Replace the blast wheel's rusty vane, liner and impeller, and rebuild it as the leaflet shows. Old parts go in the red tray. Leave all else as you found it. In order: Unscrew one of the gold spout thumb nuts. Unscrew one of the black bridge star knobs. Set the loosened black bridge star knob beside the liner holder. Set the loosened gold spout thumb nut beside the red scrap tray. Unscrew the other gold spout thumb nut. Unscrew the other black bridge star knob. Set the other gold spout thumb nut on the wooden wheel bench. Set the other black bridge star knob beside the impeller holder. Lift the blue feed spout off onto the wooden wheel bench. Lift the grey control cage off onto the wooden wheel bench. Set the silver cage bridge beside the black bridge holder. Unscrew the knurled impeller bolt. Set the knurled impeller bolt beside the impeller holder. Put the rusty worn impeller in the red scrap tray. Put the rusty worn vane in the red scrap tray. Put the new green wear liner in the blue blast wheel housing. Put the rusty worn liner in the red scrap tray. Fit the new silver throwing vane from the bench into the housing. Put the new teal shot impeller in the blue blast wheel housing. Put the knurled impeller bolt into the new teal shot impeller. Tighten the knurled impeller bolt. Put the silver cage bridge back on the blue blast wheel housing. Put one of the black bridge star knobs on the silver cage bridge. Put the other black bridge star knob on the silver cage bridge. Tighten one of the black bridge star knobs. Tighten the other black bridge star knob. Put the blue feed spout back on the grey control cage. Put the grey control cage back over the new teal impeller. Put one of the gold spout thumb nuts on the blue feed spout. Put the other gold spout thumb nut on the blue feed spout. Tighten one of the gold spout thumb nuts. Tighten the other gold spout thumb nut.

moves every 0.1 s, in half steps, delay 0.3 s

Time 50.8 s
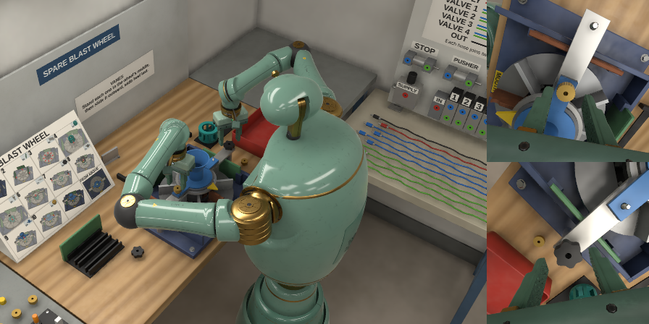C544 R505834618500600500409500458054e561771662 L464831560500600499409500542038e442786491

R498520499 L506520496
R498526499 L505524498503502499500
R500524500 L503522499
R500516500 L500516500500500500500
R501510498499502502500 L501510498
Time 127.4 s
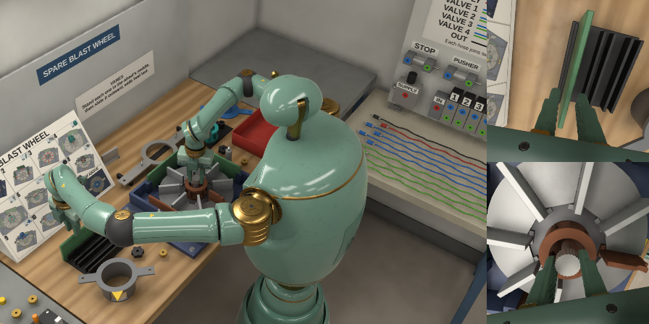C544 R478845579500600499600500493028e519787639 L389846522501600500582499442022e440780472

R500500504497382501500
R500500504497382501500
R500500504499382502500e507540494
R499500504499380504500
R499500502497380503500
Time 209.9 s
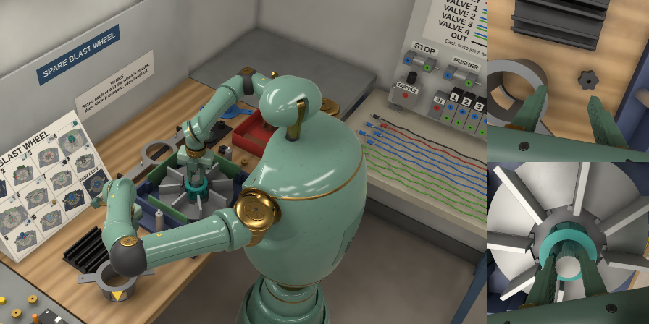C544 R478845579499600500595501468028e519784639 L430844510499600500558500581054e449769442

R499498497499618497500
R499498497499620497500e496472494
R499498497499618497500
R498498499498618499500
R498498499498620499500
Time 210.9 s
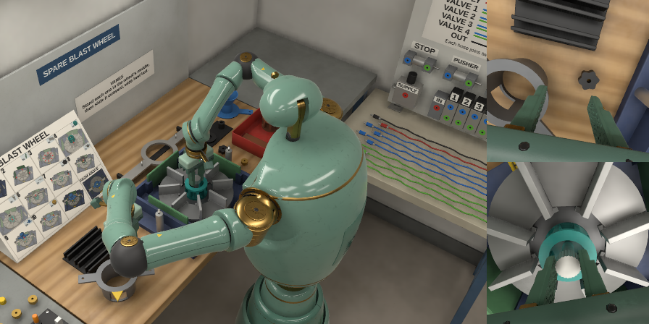C544 R478845579499600500421499438028e516766635 L430844510499600500558500581054e449769442

hold
R497498501500462500511
R497498503497424501500
R499498502497396501500e508542518
R502500501500384500500
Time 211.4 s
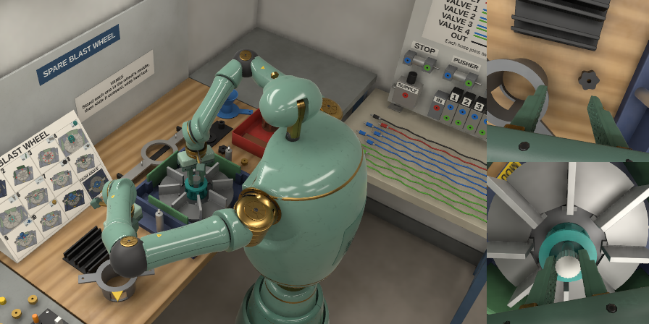C544 R478845579499600500411499455028e516763634 L430844510499600501558500581054e449769442

R503500499500378500500
R500500500499378502500
R500500500499378502500
R502500501499376502500
R503500499500378500500
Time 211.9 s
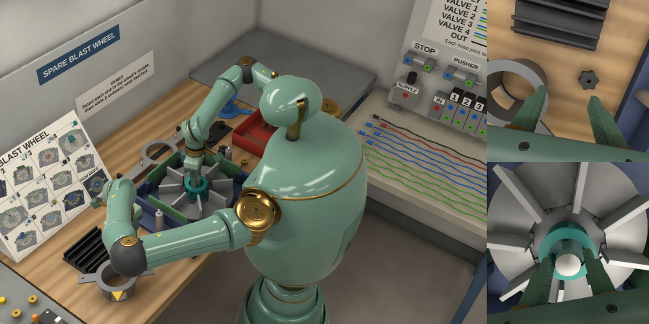C544 R478845579500600499488499401039e517772637 L430844510499600501558500581054e449769442

R503500499500378500500
R502500501499376502500e504540501
R500500500499378502500
R500500500499378502500
R500498500501378503500
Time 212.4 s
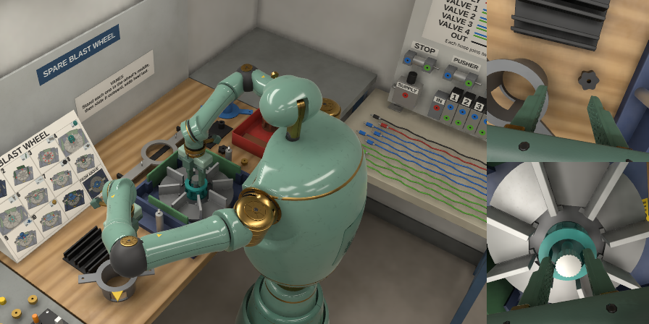C544 R478845579501600499584498446039e518781638 L430844510499600501558500581054e449769442

R502498501501376503500
R502500501499378502500e504540495
R502500501499378502500
R500500500499376502500
R501500498499378502500
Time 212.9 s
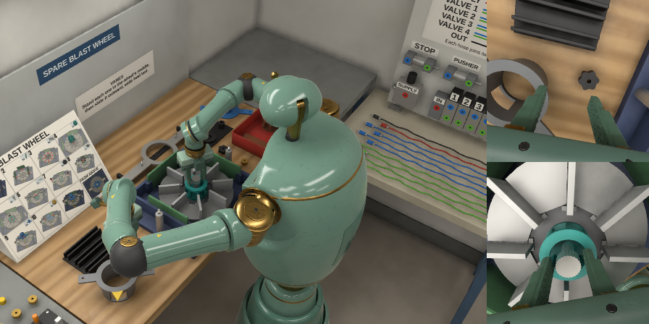C544 R478845579501600500585499552039e519790638 L430844510499600501558500581054e449769442

R501500498499378502500e506540490
R500498500499376502500
R502500501499378502500
R503500499499378502500e506540485
R501500498501386503500
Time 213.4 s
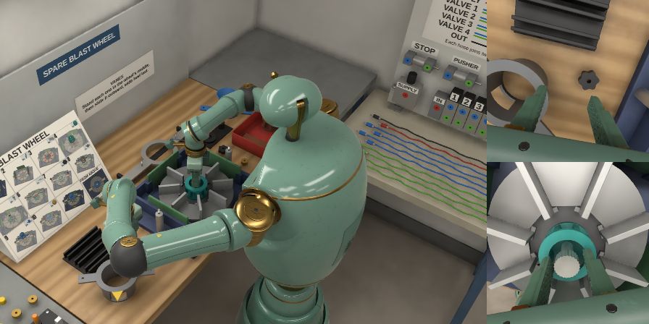C544 R478845579500600500490500600039e521800637 L430844510499600501558500581054e449769442

R500500500502428501500
R500500500500472500500
hold
hold
R503498499502508501461
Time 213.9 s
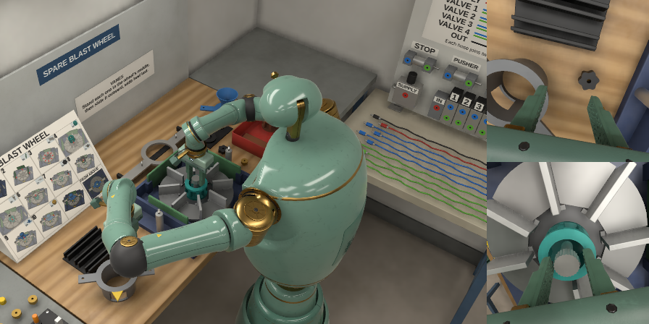C544 R478845579499600501417499556039e522808634 L430844510499600500558500581054e449769442

R503498499503522499500
R502498501503560499500
R502498501500596500500e496472511
R502498501500616500500
R502498501501620498500
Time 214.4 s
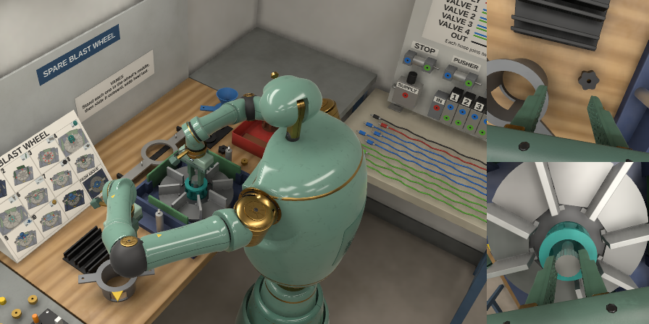C544 R478845579500600501424499565028e522808634 L430844510499600500558500581054e449769442

R500498500501618498500e493462508
R502498501501618498500
R501498503501620498500
R501498503501618498500e493464506
R501498503501618498500
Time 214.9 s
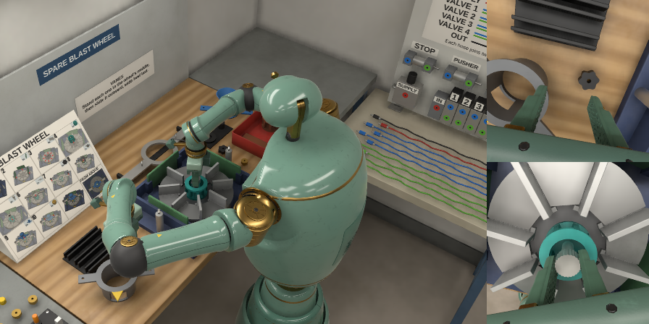C544 R478845579500600501517499599028e521799637 L430844510499600501558500581054e449769442

R501498503501620496500
R501498503501618496500
R501498503501618496500e496468500
R501498503501620496500
R501498503501620496500
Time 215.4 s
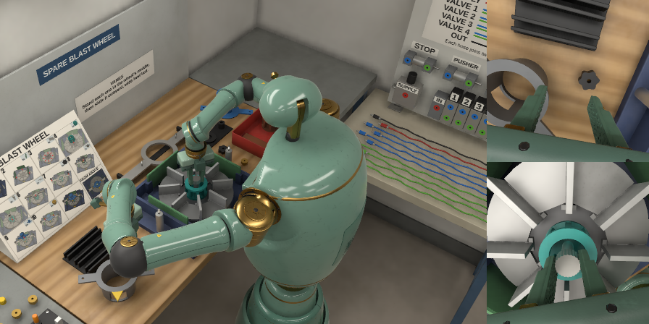C544 R478845579500600500595500531028e519790638 L430844510499600500558500581054e449769442

R501498503499618497500
R501498503499618497500
R501498503499618497500e494470493
R501498503499620497500
R502498501499618497500
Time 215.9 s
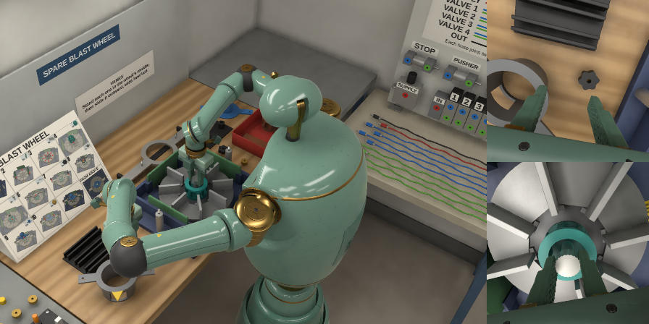C544 R478846579499600500573500431028e518781639 L430844510499600501558500581054e449769442

R500498500499618497500
R500498500499618497500
R499498502499620497500
R499498502501620498500e498470493
R499498502500612500500
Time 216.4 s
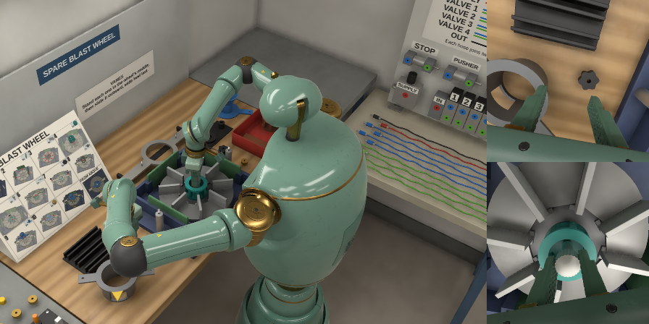C544 R478846579499600500474500404028e517772637 L430844510499600500558500581054e449769442

R499498502500572500500
hold
hold
hold
R500498500500464500511
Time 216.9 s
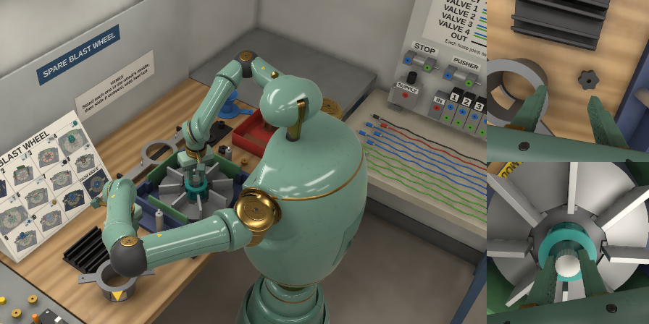C544 R478846579499600500410499457028e516764635 L430844510499600501558500581054e449769442

R500498500500424500500
R500498500500396500500
R502500501498384499500
R503500499498378499500
R503500499500376500500
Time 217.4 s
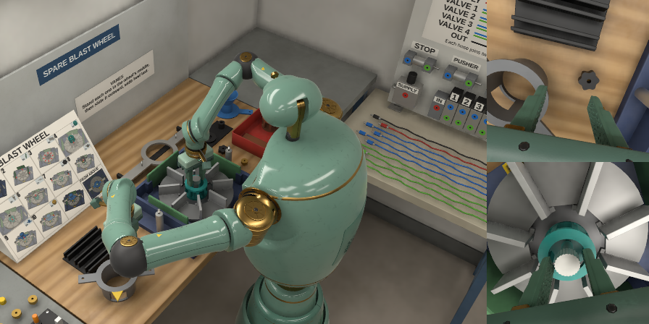C544 R478845579499600500430499429039e517766635 L430844510499600500558500581054e449769442

R500500500499376502500
R500500500499376502500
R502500501499378502500
R503500499500378500500e503540503
R503500499500378500500
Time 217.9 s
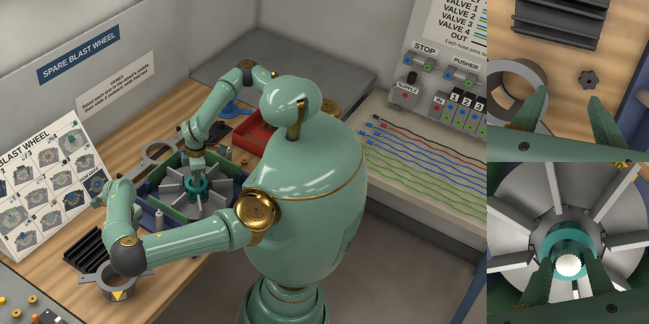C544 R478845579500600499532499405039e518775638 L430844510499600501558500581054e449769442

R500500500499378502500
R500498500499376502500
R502498501499376502500
R502500501499376502500
R500500500499378502500e504538495
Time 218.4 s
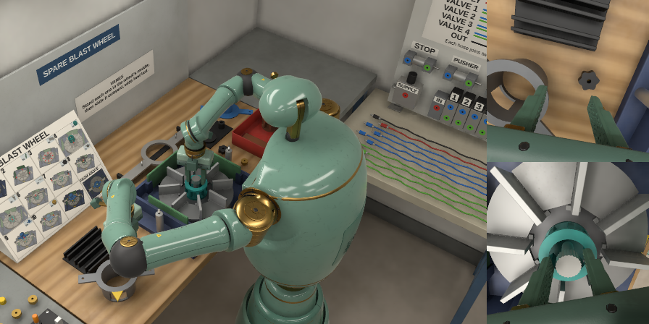C544 R478845579501600499599499487039e519785639 L430844510499600500558500581054e449769442

R500500500500378500500
R501500498500376500500
R501500498499376502500
R503500499499378502500e507542492
R502500501499378502500
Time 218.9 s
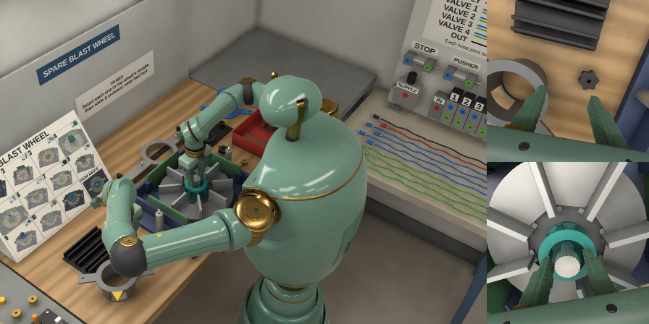C544 R478845579501600500555499584039e520794638 L430844510499600500558500581054e449769442

R500500500499378502500
R500498500499378502500
R501498498499384502500e508538486
R503500499500426500500
R502500501500472500500
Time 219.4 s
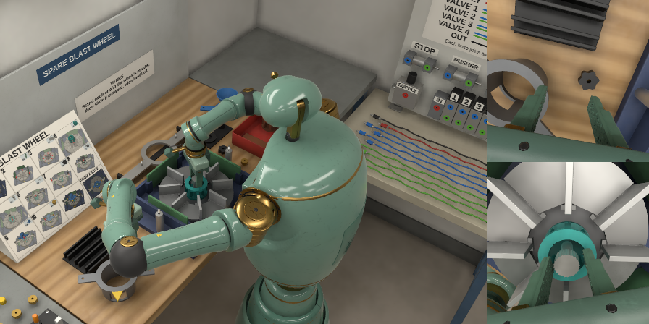C544 R478845579500600501449499586039e521803635 L430844510499600500558500581054e449769442

R500500500
hold
R501500498500502500461
R501500498500508500500
R500500500502522501500
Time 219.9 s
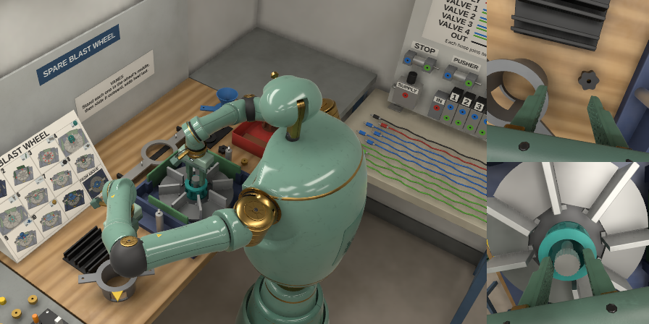C544 R478845579499600501417499555039e522809633 L430844510499600500558500581054e449769442

R500500500502558501500
R500500500501596498500e495472509
R500500500501614498500
R500500500503618499500
R500500500503618499500e492466510
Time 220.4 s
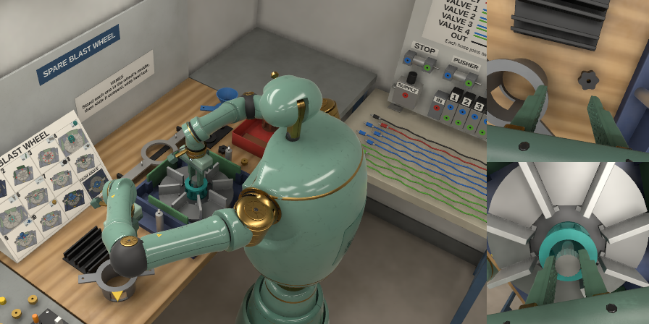C544 R478846579500600501436499577028e522806634 L430844510499600500558500581054e449769442

R500500500503618499500
R500500500503620499500
R500500500503620499500
R500500500501618498500e495468502
R500500500501618498500
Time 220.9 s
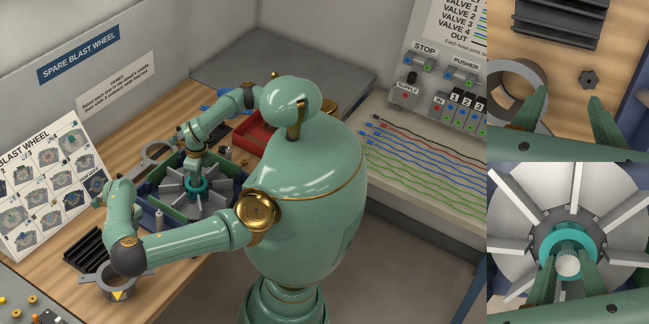C544 R478846579500600500538500593028e520798637 L430844510499600500558500581054e449770442

R500500500501618496500
R500500500501618496500
R500502500501618496500
R500502500501620496500e494472498
R500502500501620496500
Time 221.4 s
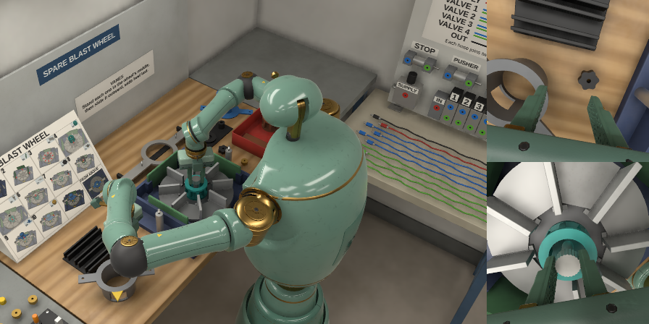C544 R478846579500600500599500510028e519788638 L430844510499600500558500581054e449769442

R500502500499618497500
R500502500499618497500
R500502500499620497500
R500502500499618497500
R500502500500618500500e496472494
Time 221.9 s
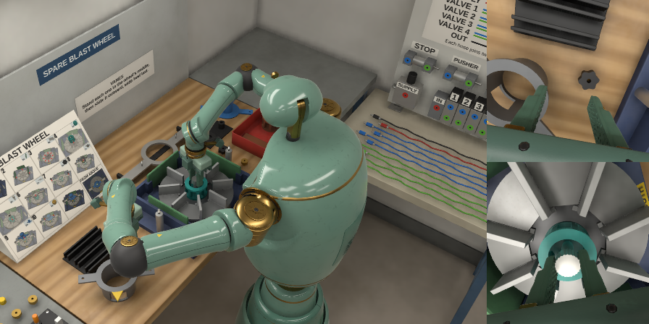C544 R478846579500600500556500417028e518780638 L430844510499600500558500581054e449769442

R500502500500618500500
R500502500500618500500
R500502500500618500500
R498502499501610498500
R498502499501572498500
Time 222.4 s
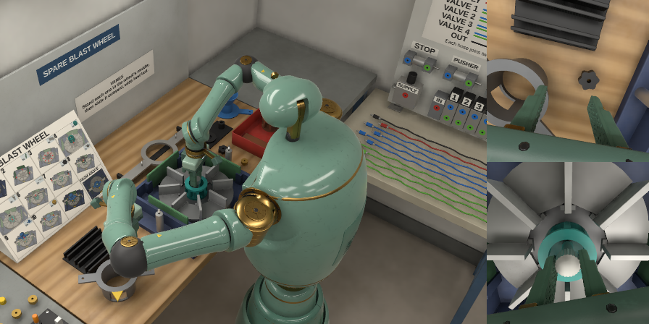C544 R478846579499600500453499412028e517771637 L430844510499600500558500581054e449770442

R498502499500528500500
hold
hold
R500498500500462500510
R500496500500424500500
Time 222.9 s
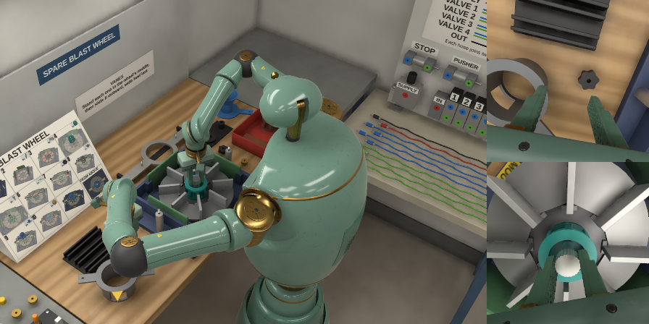C544 R478846579499600500410499457028e516764634 L430844510499600500558500581054e449770442

R500496500500398500500
R502498501499384502500e507544515
R503500499497378501500
R503500499500376500500
R500500500500376500500
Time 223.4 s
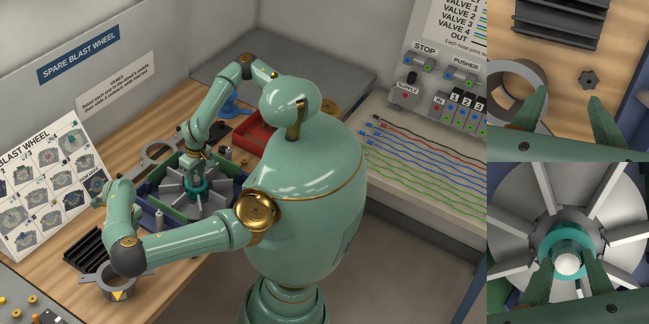C544 R477845579499600500446500416038e517767636 L430844510499600501558500581054e449770442

R501500498500378500500
R503500499499378502500
R502500501499376502500
R502500501500378500500
R500500500500378500500e503538499
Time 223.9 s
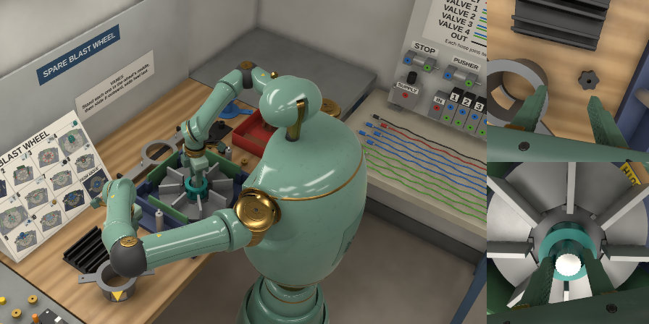C544 R478845579501600499552499415038e518777638 L430844510499600501558500581054e449769442

R501500498499378502500
R500500500499378502500
R502500501499376502500
R500500500500378500500
R500500500499378502500e505540493
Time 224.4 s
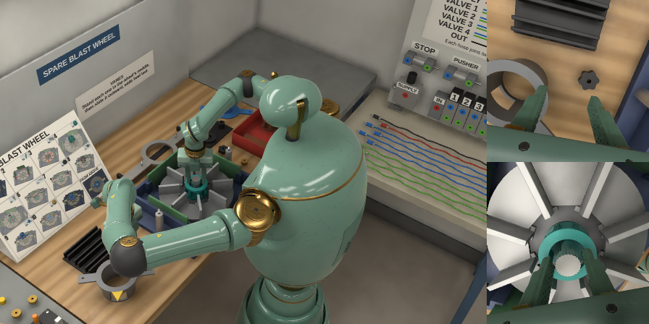C544 R478845579501600500600499510038e519787638 L430844510499600501558500581054e449769442

R500500500499376502500
R502500501499378502500
R503500499499378502500
R501500498499378502500e504540489
R501500498500378500500
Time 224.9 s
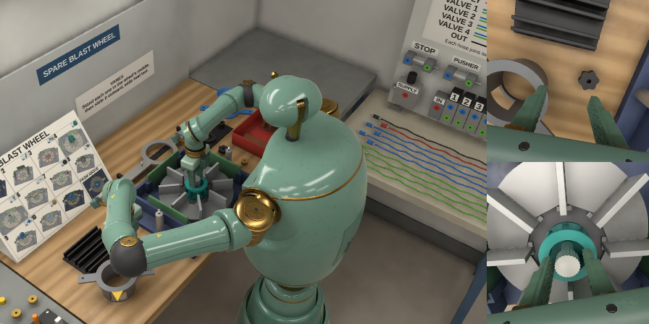C544 R478846579501600501534499594038e520796637 L430844510499600501558500581054e449769442

R500500500500378500500
R500498500499386502500e508538486
R502500501499426502500
hold
hold
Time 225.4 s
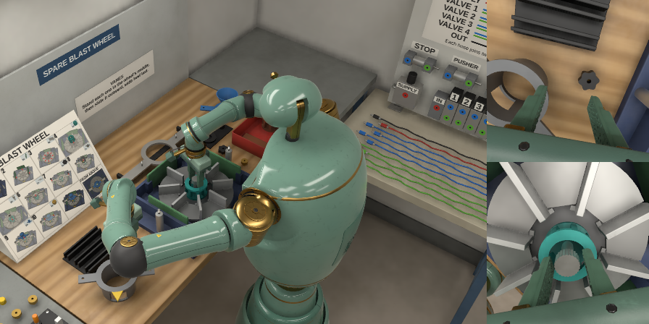C544 R478846579500600501431499573038e521805635 L430844510499600500558500581054e449770442

R501498498500500500500
hold
R500500500500502500462
R502500501500508500500
R503500499500520500500
R502500501502558501500
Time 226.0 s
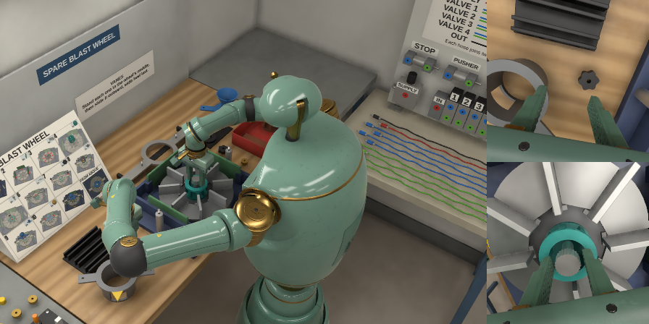C544 R478846579499600501417499555038e522809633 L430844510499600500558500581054e449769442

R502500501503598499500
R502500501503618499500e494464510
R502500501503624499500
R502500501503622499500
R502500501501622498500
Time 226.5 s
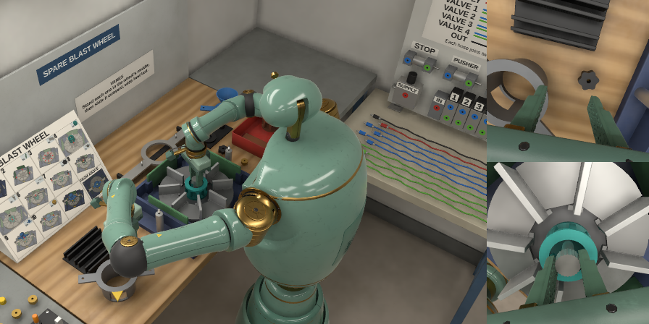C544 R478846579500600501454499589028e521805635 L430844510499600500558500581054e449769442

R502500501501622496500e492466505
R502500501501622496500
R502500501501624496500
R502500501501624496500
R502500501501622496500e494466500
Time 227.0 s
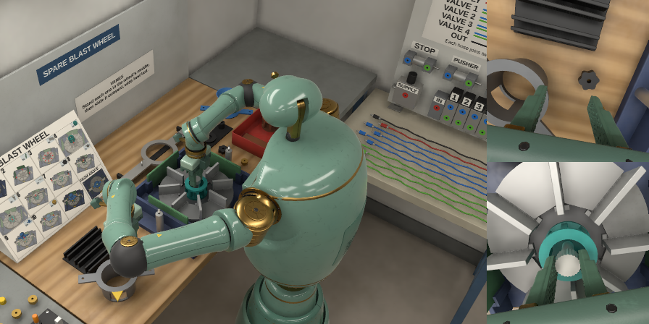C544 R478846579500600500560500580028e520796637 L430844510499600500558500581054e449769442

R502500501501622496500
R502500501501622496500
R500500500500624496500
R500500500500622496500e494468498
R500500500500622496500
